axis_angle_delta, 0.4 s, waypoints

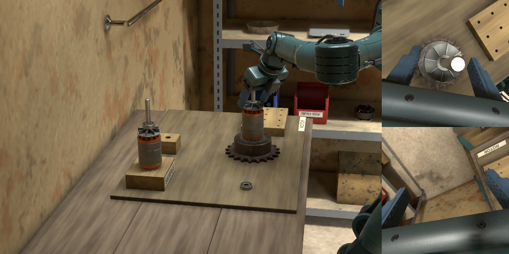R 290 -202 1194, 0 0 -100, 0 100 0, 110. L 416 250 990, 46 -26 -85, -50 -86 0, 69. Base. Camera -180 1789 1579, 42 -82 -38, -89 -45 -2

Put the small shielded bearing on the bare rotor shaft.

left position: -3.3 3.8 1.1; rotation: 0.31 0.69 0.66 3.9; gripper: 4.6
